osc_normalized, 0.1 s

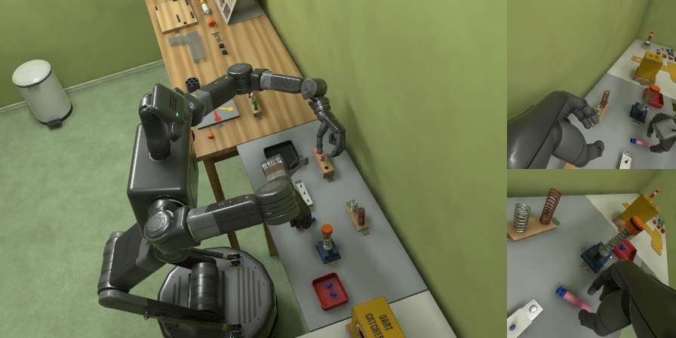R 414 -54 36, 0 0 -100, 52 -86 0, 14, tips 15 26 124, 15 68 125, 6 43 74, -10 40 66, -21 39 60. L 522 125 164, -35 -62 -70, -87 50 0, 26, tips 15 -26 124, 24 -67 125, 6 -68 125, -10 -40 66, -22 -39 60. Base. Camera 416 -1013 1466, -8 64 -76, 99 -3 -14

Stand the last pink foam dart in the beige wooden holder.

[-0.001, 0.000, -0.031, 0.000, 0.000, 0.000, 0.69, 0.000, 0.000, 0.000, 0.000, 0.000, 0.000, 0.000, 0.000, 0.000, 0.000, 0.000, 0.000, 0.000, 0.000, 0.000, 0.000, 0.000, 0.000, 0.000, 0.000, 0.000, 0.46, 0.000, 0.000, 0.000, 0.000, 0.000, 0.000, 0.000, 0.000, 0.000, 0.000, 0.000, 0.000, 0.000, 0.000, 0.000, 0.000, 0.000, 0.000]
